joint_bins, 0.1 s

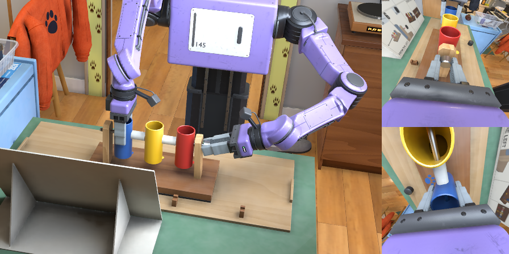R joints 141 -4 1 88 20 -61 110, 558 -217 128, 0 0 -100, 100 -5 0, 48. L joints 64 37 111 80 114 67 -92, 568 18 132, -4 -93 -38, -100 4 0, 27. Torso joints 768. Base. Camera 1998 94 1066, -85 -7 -52, -13 99 7

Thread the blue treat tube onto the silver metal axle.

128 129 127 128 128 128 127 107 128 128 128 128 128 128 128 46 128 128 128 128
